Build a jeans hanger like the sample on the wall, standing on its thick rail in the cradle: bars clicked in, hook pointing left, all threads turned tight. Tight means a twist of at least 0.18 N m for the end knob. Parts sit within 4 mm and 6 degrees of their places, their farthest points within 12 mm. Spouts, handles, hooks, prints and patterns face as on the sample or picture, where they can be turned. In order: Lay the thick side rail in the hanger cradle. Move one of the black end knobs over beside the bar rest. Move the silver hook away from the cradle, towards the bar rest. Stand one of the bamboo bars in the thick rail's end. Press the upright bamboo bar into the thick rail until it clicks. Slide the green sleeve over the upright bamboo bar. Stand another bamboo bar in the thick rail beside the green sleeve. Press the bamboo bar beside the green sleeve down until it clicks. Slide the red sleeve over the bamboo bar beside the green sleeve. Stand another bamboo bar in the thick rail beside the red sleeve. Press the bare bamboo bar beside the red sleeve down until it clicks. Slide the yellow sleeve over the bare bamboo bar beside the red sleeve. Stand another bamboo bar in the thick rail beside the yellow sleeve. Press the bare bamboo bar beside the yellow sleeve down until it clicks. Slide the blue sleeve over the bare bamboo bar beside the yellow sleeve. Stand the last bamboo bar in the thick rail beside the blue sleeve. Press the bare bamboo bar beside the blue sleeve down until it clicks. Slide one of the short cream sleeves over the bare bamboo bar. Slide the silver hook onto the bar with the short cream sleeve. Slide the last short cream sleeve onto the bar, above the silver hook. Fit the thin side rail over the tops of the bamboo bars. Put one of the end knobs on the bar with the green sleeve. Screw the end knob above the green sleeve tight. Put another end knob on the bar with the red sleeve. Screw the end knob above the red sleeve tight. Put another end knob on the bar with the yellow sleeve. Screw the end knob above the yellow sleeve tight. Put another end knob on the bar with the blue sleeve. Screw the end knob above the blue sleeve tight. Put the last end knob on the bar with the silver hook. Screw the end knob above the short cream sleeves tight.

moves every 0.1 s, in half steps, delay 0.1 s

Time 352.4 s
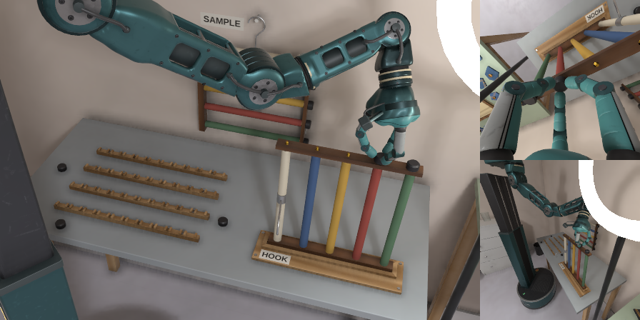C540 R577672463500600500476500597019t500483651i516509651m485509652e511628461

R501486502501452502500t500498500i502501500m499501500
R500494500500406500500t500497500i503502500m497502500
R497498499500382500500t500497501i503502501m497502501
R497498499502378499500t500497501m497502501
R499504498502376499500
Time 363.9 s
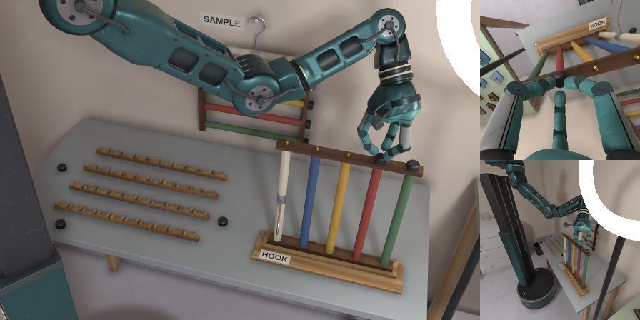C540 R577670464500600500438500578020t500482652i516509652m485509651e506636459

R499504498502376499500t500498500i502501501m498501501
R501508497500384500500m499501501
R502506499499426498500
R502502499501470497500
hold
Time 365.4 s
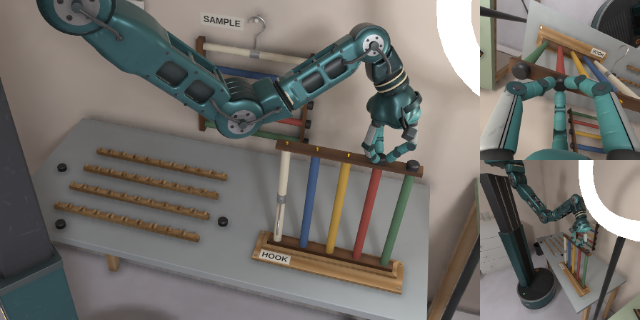C540 R577672463500600501415499552017t500483652i515508652m486508652e503640456

R500502500498616501500
R500502500498576501500
hold
hold
hold
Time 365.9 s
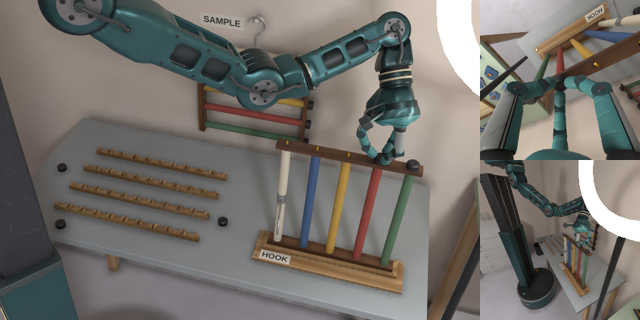C540 R577672464500600500476500597016t500484652i515508652m486508652e511629461

R500492500t500503499i496498499m504498499
R500484500501492502500t500501500i501500500m501500500
R500486500500452500500t500498500i502501500m499501500
R500494500500408500500t500494501i506503501m494503501
R497500499500382500500t500494501
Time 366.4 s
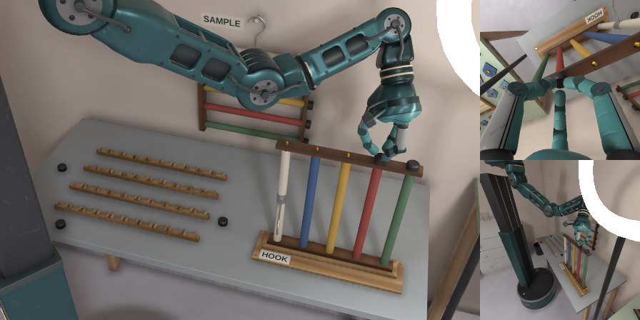C540 R577670464500600500456500590016t500484652i515508652m486508652e508633460

R499498498500376500500t500496500m496502500
R499504498500376500500m498501500
R501506497501384497500
R502506499501426497500
R502502499502470499500
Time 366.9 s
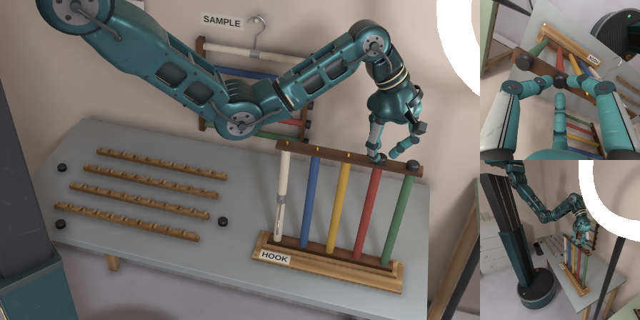C540 R577670464499600500401499515026t500479652i518511653m482510652e502641453

hold
R498500501500500500500
hold
Rt500502500i497498500m502499500
R500506500t500504500i495497500m504498500
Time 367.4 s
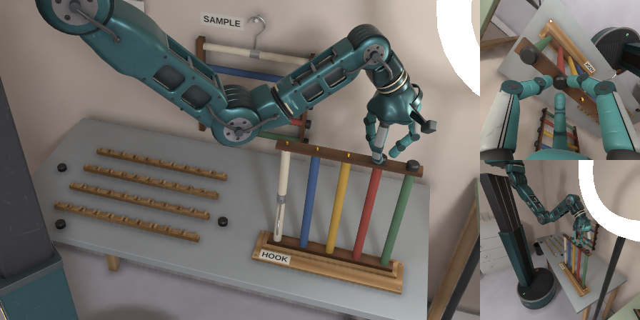C540 R577670464500600500400500502026t500479652i518511653m482510652e502642452

R500512500t500504500
R500512500t500504500i495497499m504498500
R500506500500510500500t500504500i499500500m501500500
R498506501501550502500t500502499i496498498m503498498
R498506501499592503500t500504497i492496496m508496496
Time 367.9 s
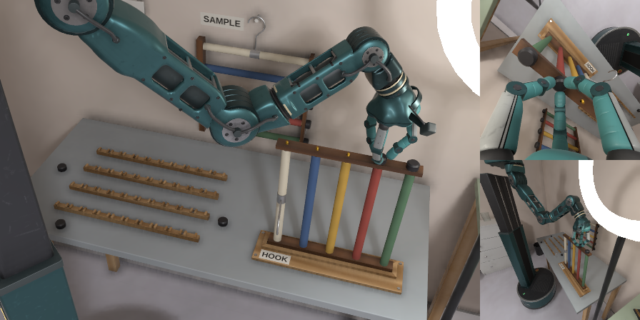C540 R577671463501600500400500507017t500483653i514508653m485509653e502642453

R501506502499618503500
R501504502498624501500
R501504502498626501500t500504499
R500504500498618501500
R502504499498576501500
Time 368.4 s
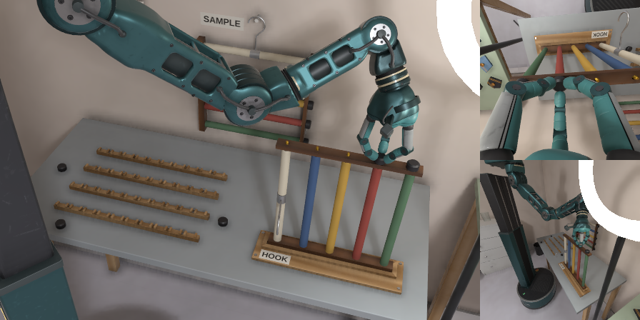C540 R577672464500600501454499589016t500484652i513508652m486508652e510631461

R501504497498532501500
hold
R500504500
R501502502t500503499i495497498m505497498
R501494502t500501499i498499499m502499499
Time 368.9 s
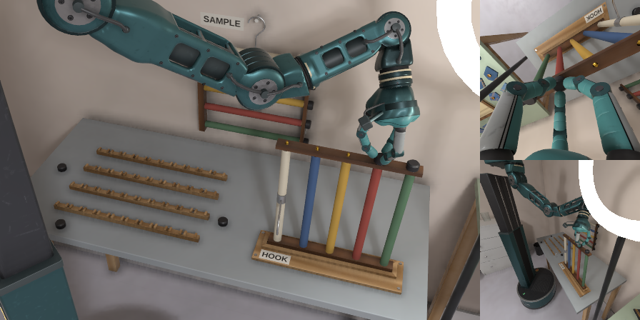C540 R577672464500600501476499597015t500484652i513508652m486508652e511629461

R500486500500492500500t500499500i501500500m499500500
R502486499500452500500t500498500i501501500m499501500
R500492500500408500500t500495501i505503501m496503501
R497498499500382500500i505503501
R496500497499378498500i504502500m497502500
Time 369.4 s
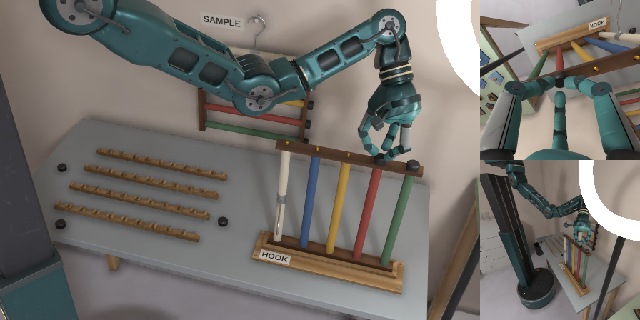C540 R577670464499600501446499584019t500481652i514508652m485509652e508633460

R499504498499376498500t500499500
R501508497502384499500
R502506499502426499500
R502502499500470500500
hold
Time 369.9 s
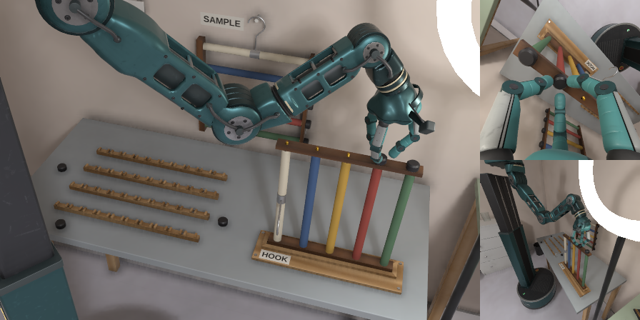C540 R577670464500600500400500504026t500479652i518511652m482511652e502642452

R498500501500500500500
hold
hold
R500506500t500502500i498499500m502499500
R500512500t500505500i496498500m503498500
